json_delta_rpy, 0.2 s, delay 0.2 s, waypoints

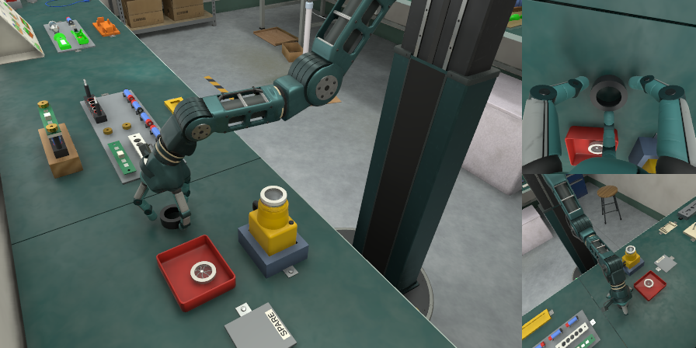R 597 -43 22, -1 0 -100, -93 36 0, 69, tips 0 -43 152, 37 21 152, -37 21 152. Base. Camera 745 609 636, -39 -68 -62, -87 49 1

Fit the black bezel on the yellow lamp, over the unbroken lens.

{"arm": {"position": {"x": 0.0, "y": 0.0, "z": -2.0}, "rotation": {"roll": 0.0, "pitch": -0.1, "yaw": 0.0}, "grip": 0.39, "thumb": {"thumb_x": 0.0, "thumb_y": 8.0, "thumb_z": 0.0}, "index": {"index_x": -7.0, "index_y": -4.0, "index_z": 0.0}, "middle": {"middle_x": 4.0, "middle_y": -2.0, "middle_z": 0.0}}, "base": {"forward": 0.2, "left": 0.0, "turn_left": 0.0}}
